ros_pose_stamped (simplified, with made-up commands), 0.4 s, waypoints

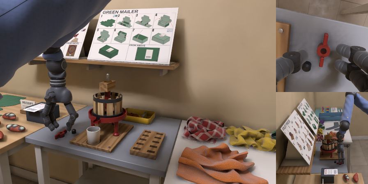R 547 112 52, 0 0 -100, -42 91 0, 46, tips 0 -35 177, 15 33 178, -15 33 178. Base. Camera 141 -580 395, 79 56 -24, 59 -81 3
pose: {position: {x: 0.5471, y: 0.1121, z: 0.0523}, orientation: {x: -0.217, y: 0.976, z: -0.001, w: 0.001}}
gripper: {position: 0.0455}
thumb: {thumb_x: 0.0000, thumb_y: -0.0349, thumb_z: 0.1766}
index: {index_x: 0.0152, index_y: 0.0333, index_z: 0.1780}
middle: {middle_x: -0.0152, middle_y: 0.0330, middle_z: 0.1781}
base: {forward: 0.0000, left: 0.0000, turn_left: 0.000}

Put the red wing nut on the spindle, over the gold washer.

pose: {position: {x: 0.5471, y: 0.1110, z: 0.0204}, orientation: {x: -0.174, y: 0.985, z: 0.000, w: 0.000}}
gripper: {position: 0.0457}
thumb: {thumb_x: 0.0000, thumb_y: -0.0347, thumb_z: 0.1768}
index: {index_x: 0.0152, index_y: 0.0337, index_z: 0.1781}
middle: {middle_x: -0.0152, middle_y: 0.0334, middle_z: 0.1782}
